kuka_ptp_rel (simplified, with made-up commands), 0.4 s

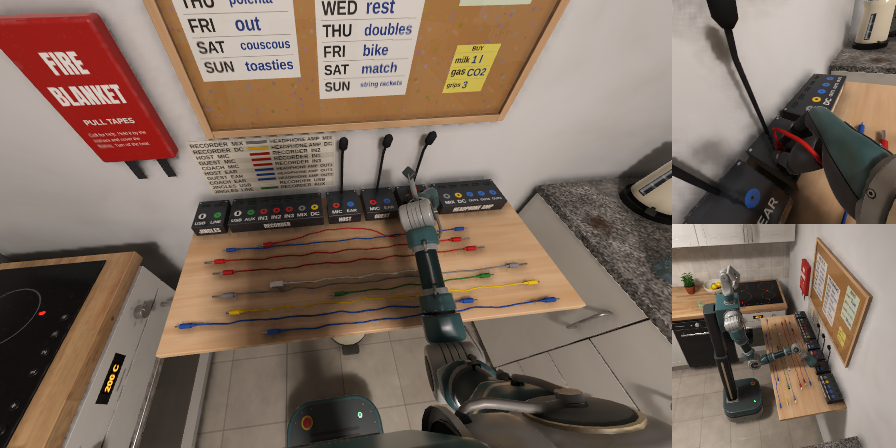R joints 15 12 2 94 -20 -59 95, 650 -317 984, 72 15 -68, 24 -97 4, 0, tips 17 36 124, 16 58 126, 7 45 62, -10 43 56, -22 42 51. Torso joints 831. Base. Head -7 52. Camera 126 -12 1546, 62 -7 -78, -12 -99 0

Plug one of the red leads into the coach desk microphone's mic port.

PTP_REL {A1 0.34, A2 0.07, A3 0.12, A4 1.33, A5 0.45, A6 -1.45, A7 -0.82}
GRIP(0.0)
